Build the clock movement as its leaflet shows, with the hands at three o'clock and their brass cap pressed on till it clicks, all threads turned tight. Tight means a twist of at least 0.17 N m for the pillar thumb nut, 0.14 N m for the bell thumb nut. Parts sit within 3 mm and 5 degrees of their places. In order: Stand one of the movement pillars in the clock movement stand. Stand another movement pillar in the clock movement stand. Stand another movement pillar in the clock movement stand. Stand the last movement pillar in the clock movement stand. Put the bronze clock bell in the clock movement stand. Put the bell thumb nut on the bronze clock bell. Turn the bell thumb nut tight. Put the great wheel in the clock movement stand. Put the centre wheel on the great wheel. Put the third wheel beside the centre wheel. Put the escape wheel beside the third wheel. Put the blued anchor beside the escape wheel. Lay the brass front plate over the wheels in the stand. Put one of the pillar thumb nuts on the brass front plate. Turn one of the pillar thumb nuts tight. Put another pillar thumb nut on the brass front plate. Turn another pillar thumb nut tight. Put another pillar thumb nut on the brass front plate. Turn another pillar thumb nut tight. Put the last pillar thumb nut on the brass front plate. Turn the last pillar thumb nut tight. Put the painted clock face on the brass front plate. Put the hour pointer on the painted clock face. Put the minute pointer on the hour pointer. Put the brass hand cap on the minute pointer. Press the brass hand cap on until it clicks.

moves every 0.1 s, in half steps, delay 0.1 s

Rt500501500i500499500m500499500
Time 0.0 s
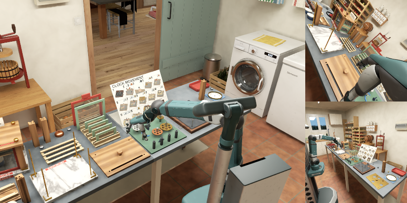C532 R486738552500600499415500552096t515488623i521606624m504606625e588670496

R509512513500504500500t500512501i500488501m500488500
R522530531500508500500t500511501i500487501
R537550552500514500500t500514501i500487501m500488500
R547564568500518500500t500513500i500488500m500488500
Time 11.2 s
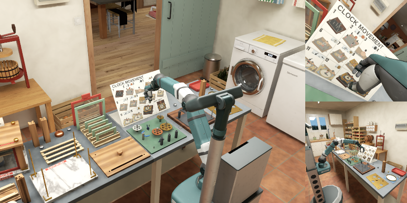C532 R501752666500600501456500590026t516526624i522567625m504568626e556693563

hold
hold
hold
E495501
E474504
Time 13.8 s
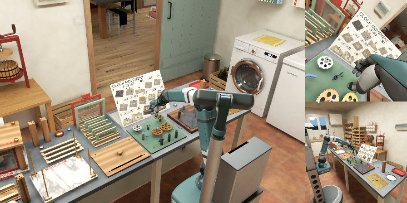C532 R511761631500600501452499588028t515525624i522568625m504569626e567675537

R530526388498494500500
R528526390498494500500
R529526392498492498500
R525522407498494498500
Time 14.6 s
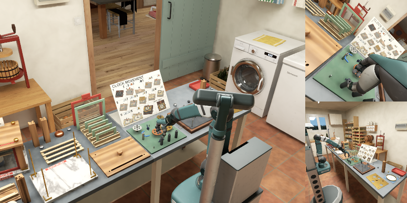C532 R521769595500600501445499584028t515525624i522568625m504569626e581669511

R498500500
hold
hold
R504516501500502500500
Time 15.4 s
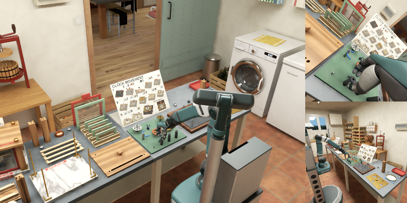C532 R522776595500600500446500584028t515525624i522568625m504569626e579670514

hold
R500500500
Rt500505500i500496500m500494500
hold
Rt500505500i500496500m500494500
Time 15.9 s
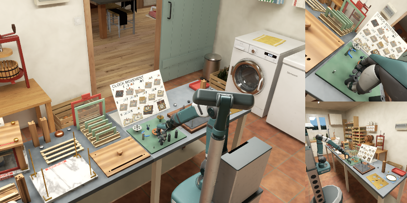C532 R522778595500600500446500584027t515526624i522568625m504568626e578670515

Rt500504500i500495500m500494500
Rt500504500m500494500
Rt499504500i500495500m500494500
Rt499505500i500495500m500499499
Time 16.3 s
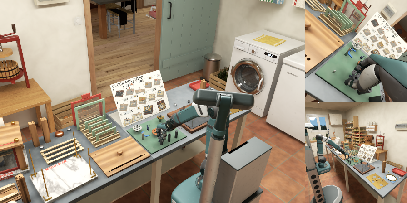C532 R522778595500600500446500584014t516532624i522562625m504560626e578670515

Rt499500500i500495500
Ri500495500
Rt500505499i499499499m500496499
Rt501510497i499498498m500496499
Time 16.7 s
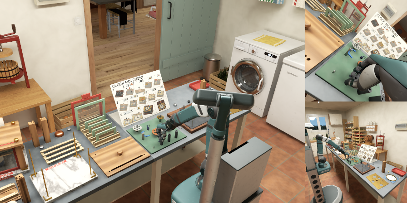C532 R522778595500600500446500584012t515532625i522557626m504560625e578670515

Rt501511497i499498498
Ri500496499m500496499
hold
hold
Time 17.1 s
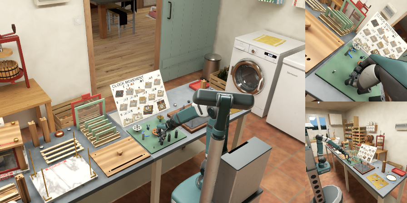C532 R522778595500600500446500584009t516534624i521558625m504559626e578670515

R500476500m501495498
R505448503500502500500
R519430515500506500500t500509497i499496498m501494497
R535428529500512500500t500510497
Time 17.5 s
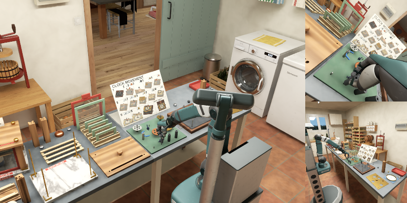C532 R523771596500600500447500585008t516535624i521557625m504559626e580669512

R554438546500520500500i499495498
R572452557500524500500i500496499
R582470566500526500500
R586482569500526498500
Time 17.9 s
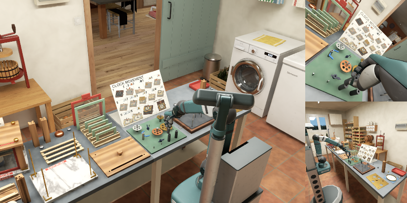C532 R534760605499600500459500591008t516535624i521556625m504559626e583669507

R589488570500526498500
R591490570500526500500
R593490570502526500500
R593490570502524500500
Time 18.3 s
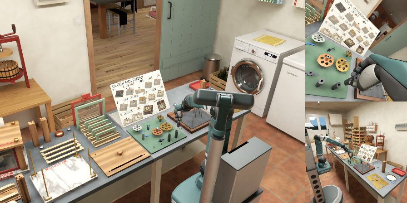C532 R551757619499600499477500597008t516535624i521556625m504559626e581669512

R593490570502522498500
R588490568500522498500
R577492558500518500500
R562494544502514500500
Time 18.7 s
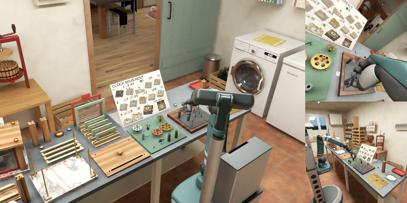C532 R567755632499600499493501600008t516535624i521556625m504559626e580670521

R538498524
R518498509
hold
hold
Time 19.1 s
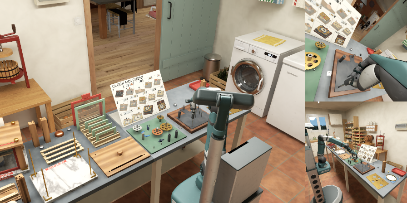C532 R574754637500600500497500600008t516535624i521556625m504559626e581671525

R502500500500500500500
hold
R500502500500498498500
R500504500501492496500
R498506498503490493500t499510497
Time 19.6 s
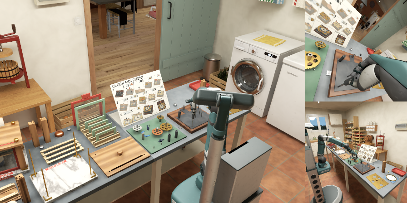C532 R574754637501600500496500600008t516535624i521556625m504559626e581671525

R498506498505490493500
R498508498503492493500
R500508498
R500508500
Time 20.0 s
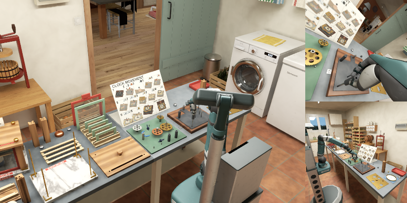C532 R574756636505600503489498599008t516535624i521556625m504559626e581671525

R500510500
R500512500
hold
hold
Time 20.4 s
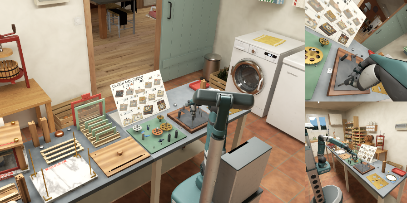C532 R574758636505600503489498599008t516535624i521556625m504559626e581671526

hold
R500518500
R500538500
R500554500500500500500
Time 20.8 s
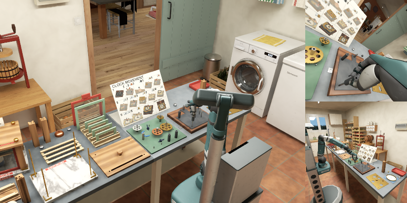C532 R574761636505600503489498599008t516535624i521556625m504559626e581671526

R500554500
R500550498
R500538500t499508498i499497499m500495498
R500522500t500503499i500499499m500498499
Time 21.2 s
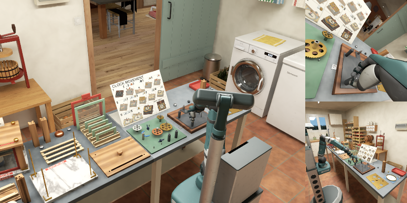C532 R574771636505600503489498599008t516535624i521556625m504559626e581672531

R500508500t500499500i500501500m500501500
Rt500497500i500503500m500503500
Rt500495500i500505500m500505500
Rt500491499i500510500m500508499
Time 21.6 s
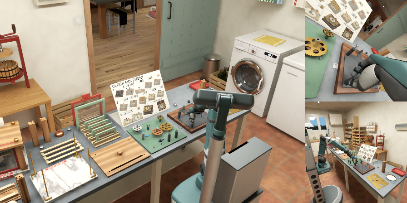C532 R574773636505600503489498599012t515532624i521558625m504562626e581673533

Rt500494500m500506500
Rt500497500i500506501m500503500
hold
hold
R500474500
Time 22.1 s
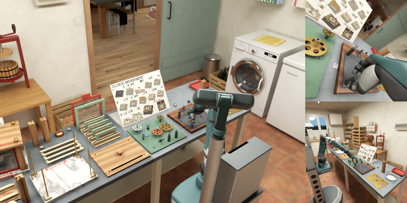C532 R574773636505600503489498599027t515526624i522568625m504568626e581673533

R498448498
R493440493500498500500
R483454485500496500500t500499500m500501500
R465476471500494502500
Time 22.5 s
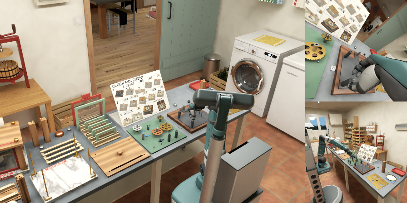C532 R573765636505600503489498599026t515526624i521568626m504568626e581671528

R446496456498490502500
R430512443498486502500
R419518436496482503500
R414520431496482503500
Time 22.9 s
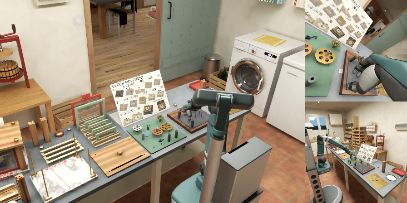C532 R564763628504600503482498598027t515526624i521568626m504569626e580670521

R414522431497480505500
R411522430497480505500
R412520432496478503500
R423518440496480503500
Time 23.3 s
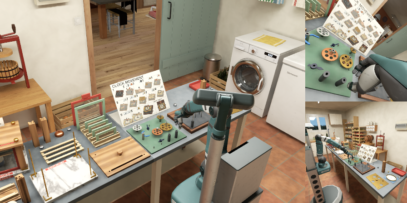C532 R547767614502600502469499595028t515525624i521568626m504569626e580670514

R440514453496486503500
R461508472498492502500
hold
hold
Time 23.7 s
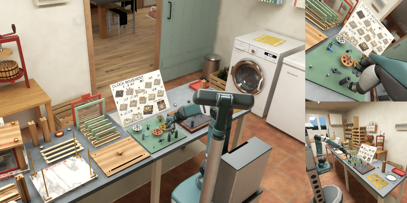C532 R536770605501600500459500591028t515525624i521568626m504569626e580669512

hold
R498500498
hold
R498508500
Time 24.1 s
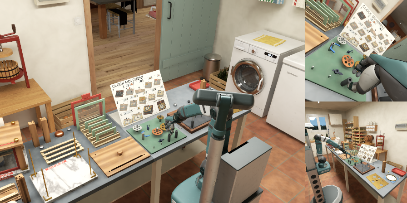C532 R535770604500600500458500591028t515525624i521568626m504569626e580669512

R498522500
R498534500
R498538500500500500500
R498530500
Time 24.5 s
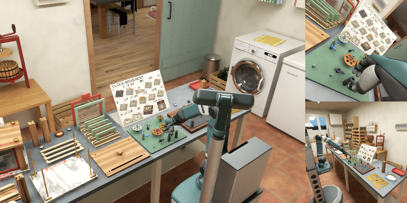C532 R534775604500600500458500591028t515525624i521568626m504569626e579670515

R500514500
hold
hold
Rt500505500i500494500m500494500
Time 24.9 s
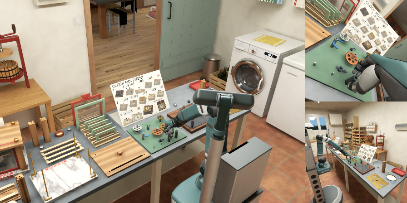C532 R534778604500600500458500591028t515525624i521568626m504569626e578670517

hold
R500500500i500494500m500494500
Rt500504500i500493499m500494499
Rt500504500m500494499
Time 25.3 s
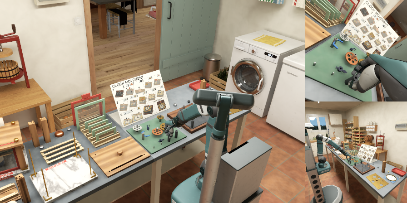C532 R534778604500600500458500591017t515530624i521562626m504562626e578670517

Ri500494500m500494500
Rt500499500m500500501
Rt500502499i499500499m500500499
Rt500507498i499498498m500499498
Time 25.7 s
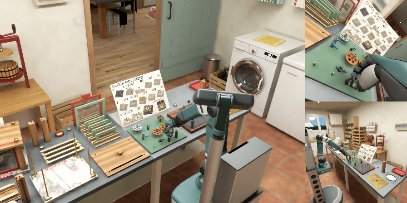C532 R534778604500600500458500591012t515531625i522556626m504559626e578670517

Rt501511497i499497498m500497498
Rt500508498i500497499
Rt500506499
Ri500496499
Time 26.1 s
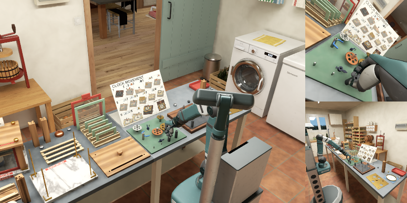C532 R534778604500600500458500591010t516533624i521557625m504559625e578670517

hold
hold
R500472502
R505442505500502500500
R525422518500508500500
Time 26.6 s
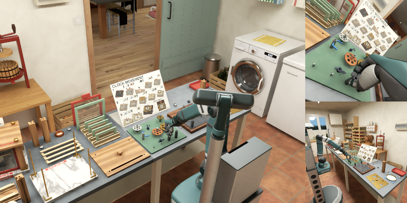C532 R534775605500600500459500591010t515533624i521557625m504559625e578670516

R546422535500516500500
R568436554500522500500t500507498
R581452564500524500500t500509497i500495498
R591466570500526498500m500496499
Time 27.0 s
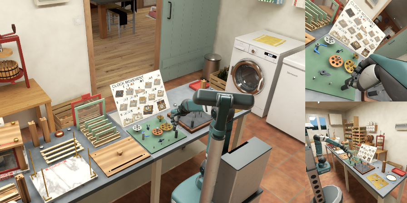C532 R544760612500600500470500595010t515533624i521557625m504559625e581669510

R595472573500526498500t500510497i499494498m500495498
R600476575500526498500
R600478575500526500500
R602484574500524500500
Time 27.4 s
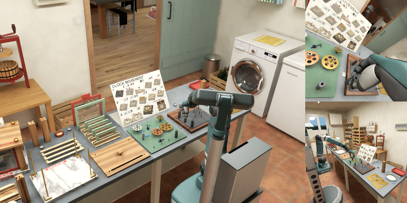C532 R562754627500600499487501599009t515534624i521557625m503559625e580670516

R602490574502522498500
R602498574502520498500
R602504574502520500500
R602508574502520500500
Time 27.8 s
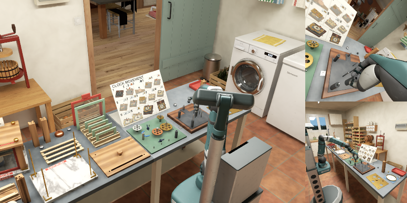C532 R581752642500600499503501600009t515534624i521557625m503559625e582671528

R602508574502518500500
R601508572500516498500
R599506571500516498500
R587506563502514500500
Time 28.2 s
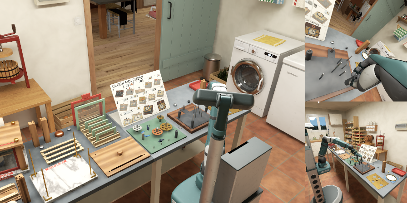C532 R600754657500600499515501599009t515534624i521557625m503559625e586676542

R569506547502510500500
R539504526
R516502510502502500500
hold
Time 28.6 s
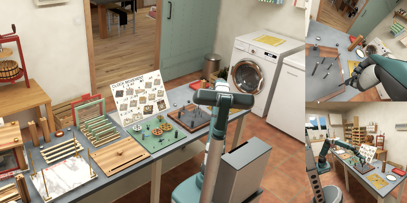C532 R611755665500600499521501598009t515534624i521557625m503559625e591681552

hold
hold
hold
R501504504
R501510508
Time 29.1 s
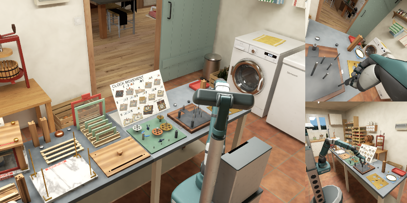C532 R612755665500600500522500598009t515534624i521557625m503559625e591681552

R501512506500498498500
R500508502
R500510500502500500500
R500512500
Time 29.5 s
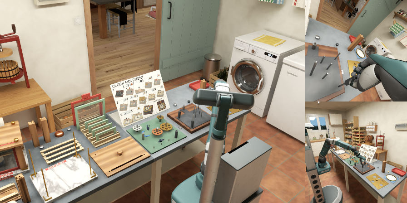C532 R612757666501600500521500598009t515534624i521557625m503559625e591682553

hold
hold
R500500500
Rt500509498i500494498m501495498
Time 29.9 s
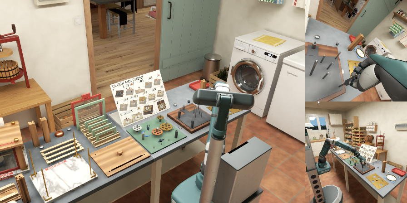C532 R612758666500600501521499598009t515534624i521557625m503559625e591682554

R500504500
R500520500
R500538500
R500552500
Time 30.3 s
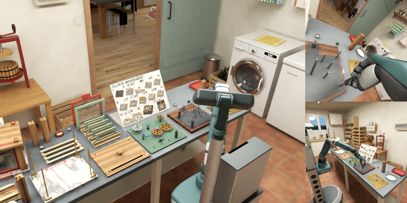C532 R612761666500600500521500598009t515533624i521556625m504559625e591682554

R500554500
R500548500
R500538500500500500500t500507498i500496499m500496499
R500524500t500503499i500499499m500499499
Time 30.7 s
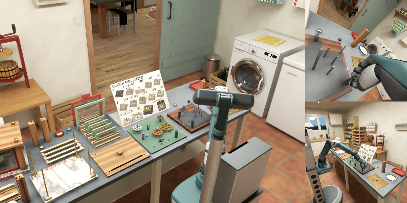C532 R612771666500600500521500598009t515533625i521556625m504559625e592684557

Rt500499500i500501500m500501500
Rt500497500i500503500m500504500
Rt500495500i500505500m500505500
Rt500492500i500511500m500508500
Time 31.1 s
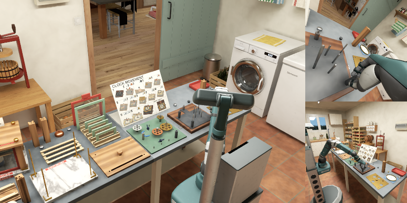C532 R612773666500600500521500598014t515531625i521558625m504561625e592685558

Rt500495500i500508500m500505500
Rt500498500
hold
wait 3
R500474500
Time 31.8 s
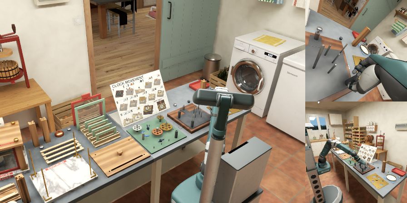C532 R612773666500600500521500598026t515526625i521567625m504567625e592685558

R500450498
R493440493
R483452485500498500500t500499500i500501501m500501500
R465470471500494500500
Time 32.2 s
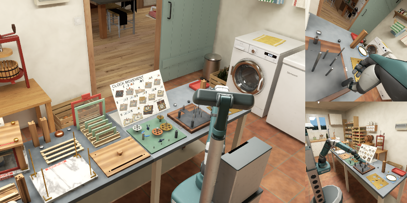C532 R612766665500600500521500598026t515526625i521567625m504567625e591683555

R446488456498490500500i500501500
R428498445498488500500
R419500436500486500500
R414500431500484500500
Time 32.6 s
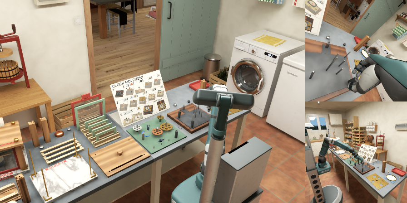C532 R602762658501600500515500599028t515525625i522568625m504568625e587678547

R411500430498484500500
R412502431498484500500
R410502432498482500500
R410504432498482500500
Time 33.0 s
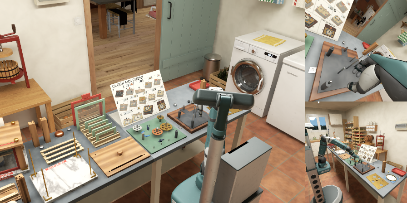C532 R585762643501600501504499600028t515525625i522568625m504568625e583673534

R410508432498480500500
R410516432498480500500
R410520432500478500500
R410526434500478500500
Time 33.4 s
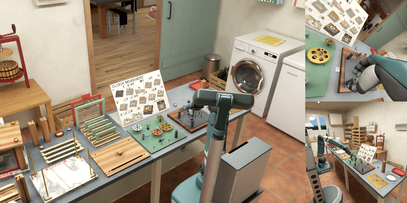C532 R568764629501600500490500600028t515525625i522568625m504568625e580670523

R412528435498478502500
R424526446498480500500
R440522457498484500500
R464512476
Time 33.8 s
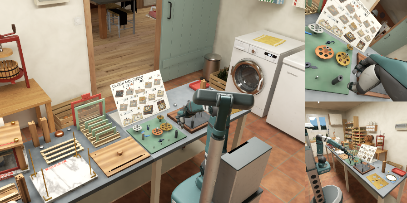C532 R552769617501600501475500597028t515525625i522568625m504568625e580670517

hold
hold
R496500499500500500500
R496502499
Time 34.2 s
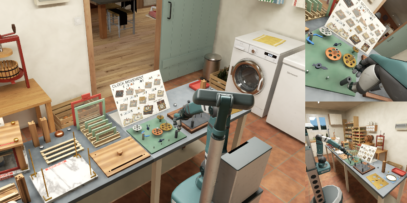C532 R547770614500600500472500596028t515525625i522568625m504568625e580670516

R496514499
R494530501500498500500
R494538501
R496536501
